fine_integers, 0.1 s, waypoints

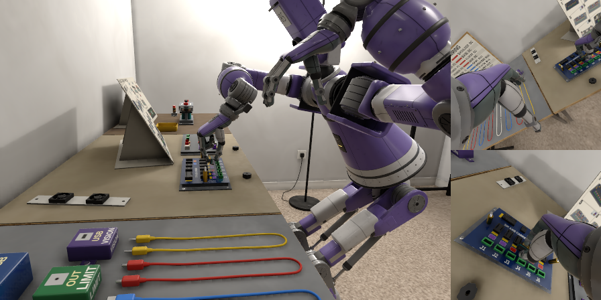R 503 89 53, -4 0 -100, 100 2 -4, 4, tips 15 32 125, 16 59 126, 6 44 63, -10 42 56. L 348 367 259, 0 0 -100, -100 0 0, 96, tips 15 12 123, 21 -106 124, 4 -106 125, -13 -107 122. Base. Camera 565 965 317, -11 -96 -26, -99 12 1
50289,8879,5281,-21776,-22189,422,414,1468,3223,12465,1569,5853,12562,639,4423,6316,-1003,4233,5581,34788,36731,25938,22216,-22211,3,9600,1506,1201,12308,2107,-10567,12423,400,-10621,12529,-1252,-10689,12155,0,0,0

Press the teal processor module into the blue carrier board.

50281,8876,5450,-21775,-22181,431,0,1522,4085,12235,1675,5056,12317,628,4416,6377,-999,4147,5736,34794,36730,25931,22221,-22208,6,9600,1506,1201,12308,2107,-10566,12423,400,-10621,12529,-1252,-10689,12155,20,-40,5
